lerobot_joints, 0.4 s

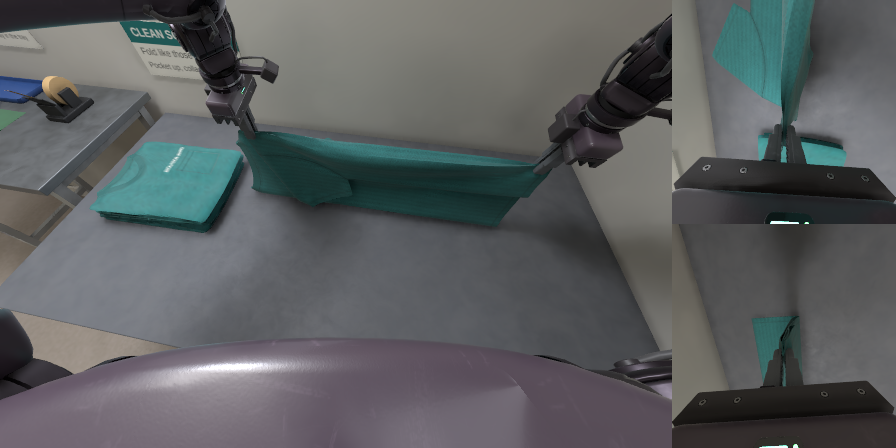R joints -16 131 11 104 -61 28 45, 486 -418 220, 17 -3 -98, -97 18 -18, 4. L joints 129 28 -128 84 -67 28 -137, 598 191 220, 18 -3 -98, -97 19 -18, 6. Torso joints 650. Base. Head 0 57. Camera 126 -2 567, 54 0 -84, 0 -100 0
{"right_j1.pos": -16.0, "right_j2.pos": 130.9, "right_j3.pos": 10.7, "right_j4.pos": 103.6, "right_j5.pos": -60.8, "right_j6.pos": 28.4, "right_j7.pos": 45.5, "right_grip.pos": 4, "left_j1.pos": 128.5, "left_j2.pos": 27.8, "left_j3.pos": -128.1, "left_j4.pos": 83.5, "left_j5.pos": -67.2, "left_j6.pos": 28.2, "left_j7.pos": -137.5, "left_grip.pos": 6, "t1.pos": 650.2, "forward.pos": 0.0, "left.pos": 0.0, "turn_left.pos": 0.0, "pan.pos": -0.1, "tilt.pos": 57.2}

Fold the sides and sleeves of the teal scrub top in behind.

{"right_j1.pos": -7.9, "right_j2.pos": 125.7, "right_j3.pos": 5.8, "right_j4.pos": 112.9, "right_j5.pos": -63.0, "right_j6.pos": 23.5, "right_j7.pos": 46.9, "right_grip.pos": 0, "left_j1.pos": 129.9, "left_j2.pos": 34.8, "left_j3.pos": -126.9, "left_j4.pos": 95.0, "left_j5.pos": -67.5, "left_j6.pos": 23.2, "left_j7.pos": -133.6, "left_grip.pos": 6, "t1.pos": 650.1, "forward.pos": -0.1, "left.pos": 0.2, "turn_left.pos": 0.0, "pan.pos": -0.1, "tilt.pos": 57.2}
